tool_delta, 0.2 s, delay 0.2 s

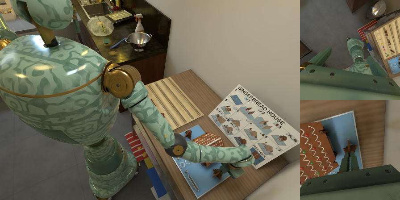R 403 839 229, 0 100 -1, 47 -1 -88, 6. L -431 422 843, 0 100 0, 96 0 -29, 110. Base. Camera 942, 3 77 64, 100 -3 0

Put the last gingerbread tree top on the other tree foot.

R500500502500500500501 L500500500 B500500500
